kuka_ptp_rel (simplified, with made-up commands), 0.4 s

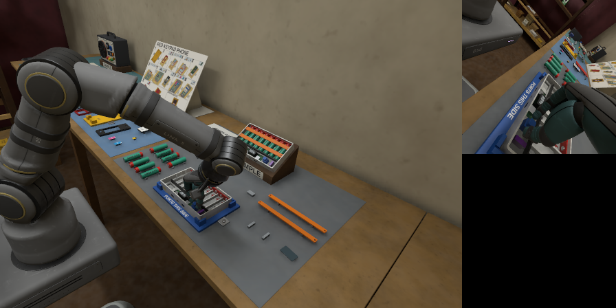R joints 48 22 9 102 26 82 -137, 362 -154 42, 1 1 -100, 3 100 1, 9, tips 13 25 105, 13 54 106, 6 38 53. Torso joints 470. Base. Camera 51 -585 508, 60 61 -52, 73 -68 6

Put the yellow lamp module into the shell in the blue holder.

PTP_REL {A1 0.00, A2 -0.06, A3 -0.01, A4 -0.48, A5 -0.02, A6 0.49, A7 0.24}
GRIP(8.6)
SET_middle({middle_x -0.5, middle_y -0.2, middle_z 3.9})
